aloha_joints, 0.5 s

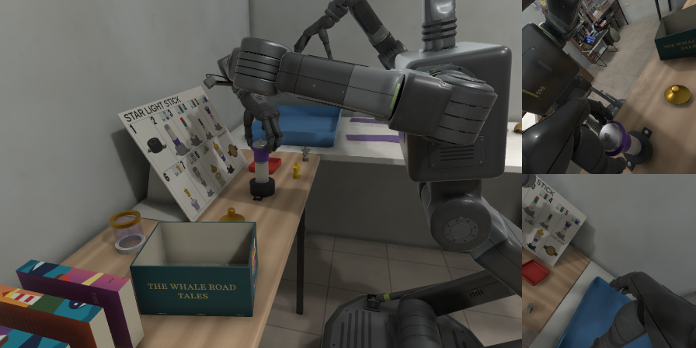R joints 129 85 -70 115 95 -102 30, 375 -403 334, 0 0 -100, 100 0 0, 96, tips 15 -12 123, 21 106 124, 4 106 125, -13 107 122, -28 104 102. L joints 112 1 -102 65 129 -115 -140, 451 11 142, 0 0 -100, 89 -45 0, 63, tips 15 -7 125, 24 -86 126, 6 -86 125, -10 -40 61, -22 -40 55. Torso joints 182. Base. Camera 198 812 415, 28 -88 -39, -96 -29 -3
[1.951, 0.021, -1.774, 1.138, 2.248, -2.005, -2.450, 0.66, 0.015, -0.007, 0.125, 0.024, -0.086, 0.126, 0.006, -0.086, 0.125, -0.010, -0.040, 0.061, -0.022, -0.040, 0.055, 2.246, 1.484, -1.218, 2.009, 1.653, -1.774, 0.532, 1.00, 0.015, -0.012, 0.123, 0.021, 0.106, 0.124, 0.004, 0.106, 0.125, -0.013, 0.107, 0.122, -0.028, 0.104, 0.102, 0.182, 0.000, 0.000, 0.000]

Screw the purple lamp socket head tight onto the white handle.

[1.940, 0.194, -1.766, 1.227, 2.428, -1.710, -1.891, 0.66, 0.015, -0.008, 0.125, 0.023, -0.086, 0.126, 0.006, -0.086, 0.125, -0.010, -0.040, 0.064, -0.022, -0.040, 0.058, 2.244, 1.486, -1.220, 2.012, 1.652, -1.772, 0.533, 1.00, 0.015, -0.012, 0.123, 0.021, 0.106, 0.124, 0.004, 0.106, 0.125, -0.013, 0.107, 0.122, -0.028, 0.104, 0.102, 0.182, 0.000, 0.000, 0.000]
